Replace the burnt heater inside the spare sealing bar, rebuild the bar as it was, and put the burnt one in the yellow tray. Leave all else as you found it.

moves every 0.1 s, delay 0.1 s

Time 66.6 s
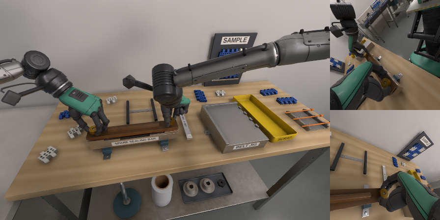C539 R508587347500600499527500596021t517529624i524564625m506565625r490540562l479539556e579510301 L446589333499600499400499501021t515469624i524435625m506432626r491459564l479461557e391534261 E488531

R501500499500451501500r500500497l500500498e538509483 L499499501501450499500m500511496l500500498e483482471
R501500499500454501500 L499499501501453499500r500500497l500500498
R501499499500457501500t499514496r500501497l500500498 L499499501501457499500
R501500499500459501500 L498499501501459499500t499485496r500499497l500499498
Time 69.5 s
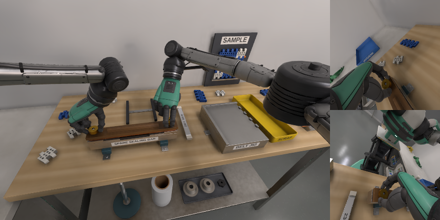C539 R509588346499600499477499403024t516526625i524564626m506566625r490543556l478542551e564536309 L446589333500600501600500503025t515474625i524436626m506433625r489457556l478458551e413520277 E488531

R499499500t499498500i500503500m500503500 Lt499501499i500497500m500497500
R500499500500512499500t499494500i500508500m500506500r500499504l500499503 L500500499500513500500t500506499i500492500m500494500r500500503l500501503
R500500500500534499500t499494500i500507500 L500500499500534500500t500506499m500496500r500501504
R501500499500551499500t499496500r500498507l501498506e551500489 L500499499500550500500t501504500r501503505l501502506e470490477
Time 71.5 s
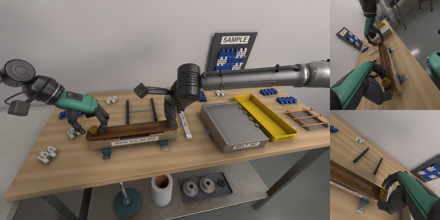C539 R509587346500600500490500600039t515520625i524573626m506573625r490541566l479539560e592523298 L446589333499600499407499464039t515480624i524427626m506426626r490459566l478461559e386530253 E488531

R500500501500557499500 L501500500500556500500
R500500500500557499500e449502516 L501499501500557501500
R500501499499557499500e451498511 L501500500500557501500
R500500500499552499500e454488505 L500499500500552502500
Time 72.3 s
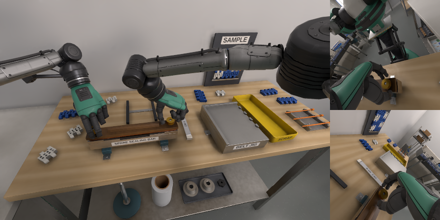C539 R508587347500600500593500537039t515520625i524573626m506573625r490541566l479539560e561520307 L446588333501600500440501580039t515480624i524427626m506426626r490459566l478461559e410534277 E488531

hold
hold
Rt500504500i500496500m500497500e498495499 L500500500t500497500i499504500m500504500
R500500499t500506500i500494500m500495500 L500500500t500495500i499506500m500506500
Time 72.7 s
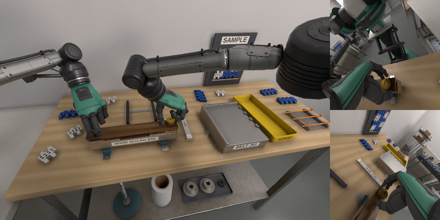C539 R508587347500600500593500537039t515520625i524573626m506573625r490541566l479539560e561520307 L446588333500600500440500580039t515480624i524427626m506426626r490459566l478461559e411534277 E488531

Ri500494500m500495500e498492498
Rt500505500i500494500m500495500 Lt500496501i500506500m500506500
Rt500505500i500494500m500495500 Lt500497501i500506500m500506500
Rt500505500i500494500m500495500 Lt500496500i500506500m500501499
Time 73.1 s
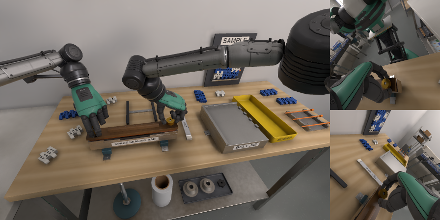C539 R508587347500600500593500537026t515526625i524566626m506567625r490541566l479539560e560517307 L446589333500600500440500580027t515475625i523434626m506432626r490459566l478461559e411534278 E488531

Rt500502499i500498499m500499499 L500500500t500494500i500501500m500500499
R500500500500497500500t501508497i499496498m500497498r500500499l500500499 L499500500500496500500t500494499
R500501500500478500500t501514496i499493498m499494498r500500497l500500497 L499500500501477500500i500504499m500505499
R500500499500457500500t501518495i498491497m499492497e530490493 L500501500501457500500t501490497i499509498m500508498r500500498l501500498e465497476
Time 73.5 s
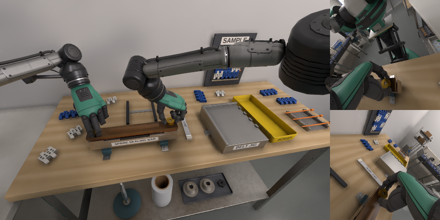C539 R508587347500600500591500542023t515528624i524564625m506566625r490541565l479539559e560517307 L446589333500600500436500577023t515471625i524435626m506432625r490459566l478461559e410534277 E488531

R501499498500446500500i499492498r500500497 L500500499500446499500t502485495i498512496m499512496r500500497
R501500499500444501500r500500497l501501498 L499500500500443499500t502485495i498512496m499512496l501499497
R501500499500443501500i499491497l501501498 L499500500500442499500r500500497e461495458
R501500499500444500500t498516495r500500497l501501498 L499500501501443499500r500500497l501500498
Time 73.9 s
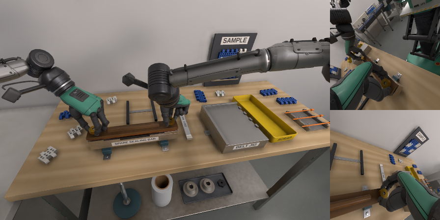C539 R508587347500600500537500593021t517529624i524564625m506565625r490541561l479540556e576515304 L446589333499600499401499511020t515470624i524437626m506433625r490459563l479460557e395534265 E488531

R501500499500447500500r500500497l500500498e544507481 L498500501501447499500l500500498e475486463
R501500499500450501500 L498500500501450499500r500500497l500500498
R501500499500454501500r500501497l500500498 L498500500501454500500e490478478
R501500499500458501500 L498499500501458500500r500499497l500499498
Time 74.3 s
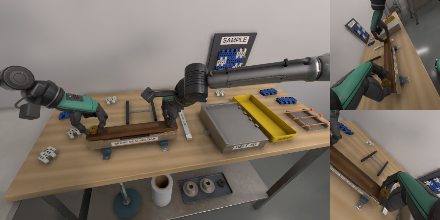C539 R508587346501600500471500596020t517530624i524564625m506566625r490540559l479540554e594517296 L447589333500600499415499447020t516470624i524437625m506434625r490460560l479460555e384528251 E488531

R501500499500461501500t498514496m500491497l500501498 L498500500500460499500
R500499500500461501500e508508496 L498500500500461499500e500494498
R500499500500461501500r499501499 L498500499500461500500r500499498l500499498e500504504
R500499501500461501500e501523504 L498500500500460501500
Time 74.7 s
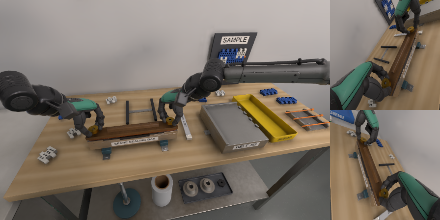C539 R508587346501600501418500558020t515530624i524564625m506566625r490541557l478541552e600521292 L447589333501600499465500406020t516470624i524437625m506434625r490459558l478459553e383522247 E488531

R500499501499459501500 L498500500500457501500
R500499501499455501500 L498500500500454501500r499499499
R500499501500451501500 L498500500500451500500
R499499501500447501500e466510521 L498500500500447500500
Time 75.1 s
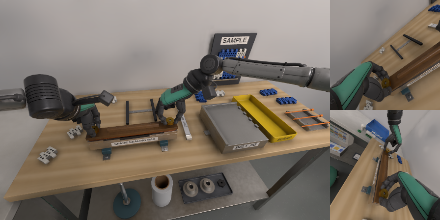C539 R509588346500600500400500500020t515529624i524563625m506566625r490542556l478541551e598530296 L447589333501600500526500404020t516471624i524437625m506434625r490458556l478458551e387521254 E488531

R499499501500445500500 L498500499500444501500
R499499501500444500500 L499500499499444501500e539498537
R499499501500443500500 L499499499499444500500t499484495i498510497m500508497
R498499500500443500500 L499500499500443500500e539499528
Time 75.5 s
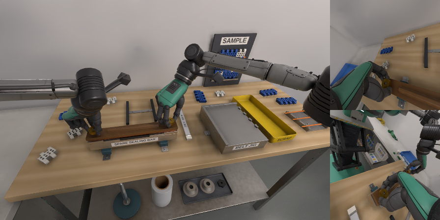C539 R509588346500600500423500436020t515529624i524563625m506566625r490542556l478541551e581534305 L447589334501600500582499443020t517471624i524437625m506435625r490457556l478458551e400521268 E488531

R498499500500453500500 L499500499500454501500e534493520
R498499500500475499500 L499499499500476501500
L499499498500493500500
hold
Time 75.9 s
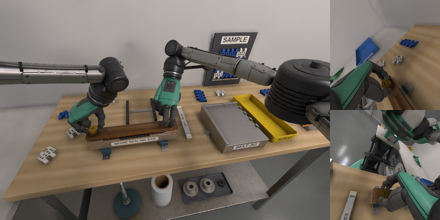C539 R509587346499600500476499403021t516529624i524563625m506565625r490542556l478541551e564535309 L446589333500600500600500503021t516472624i524438625m507435625r490457556l478458551e413519276 E488531

hold
R499499499500500500500 L499499499500500500500
hold
hold
